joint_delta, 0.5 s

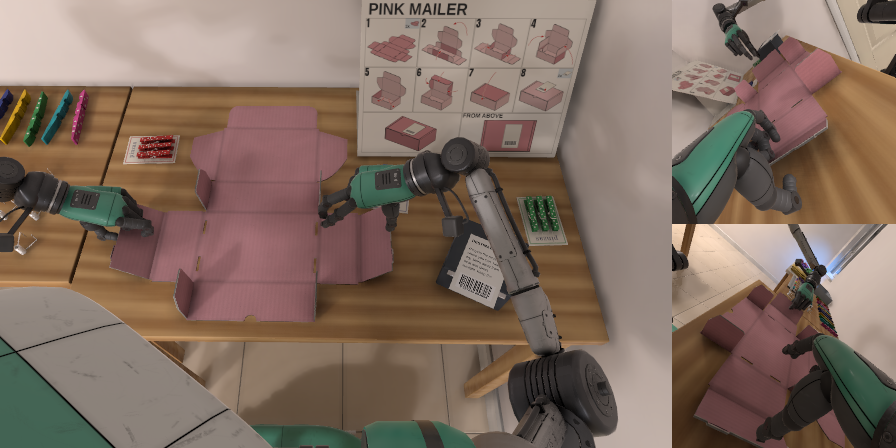R joints 41 43 -26 90 98 -83 -68, 497 -177 96, 1 24 -97, 1 97 24, 96, tips 16 -12 123, 24 103 125, 6 106 125, -10 41 66, -21 39 60. L joints 64 57 -72 74 128 -68 -92, 505 242 22, 0 -23 -97, 2 97 -23, 30, tips 16 -16 107, 16 -78 108, 6 -43 75, -10 -41 66, -21 -39 60. Torso joints 221. Base. Camera 110 -143 781, 49 0 -87, 0 -100 0

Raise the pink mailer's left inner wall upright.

R525474468513459509544471t499521502i500484500m500482500r500500500l500500500 L500500500499500500500499t500500500i500500500m500499500r500500500l500500500 B500500500
